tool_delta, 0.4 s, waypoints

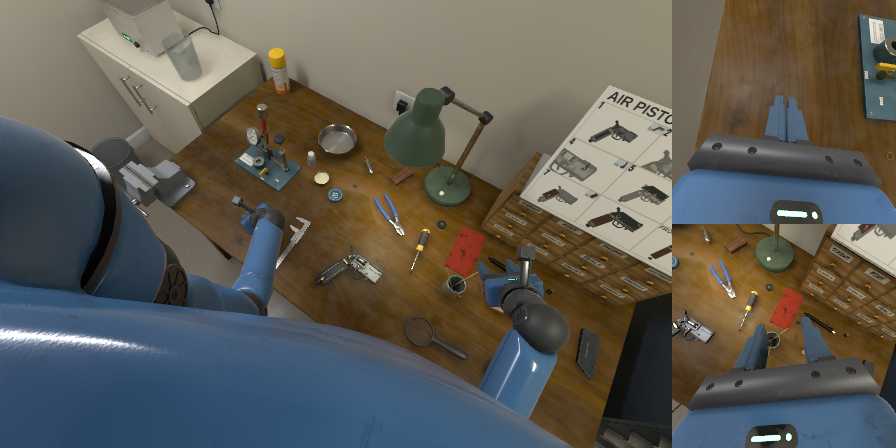R 360 667 228, 18 71 68, 97 -25 2, 47. L -296 913 492, -54 72 45, 65 1 76, 5. Base. Head 22 63. Camera 962, 0 89 45, 100 0 0

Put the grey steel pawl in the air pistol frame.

R499500499500500500500 L415540381467488540501 B500500500 E500500
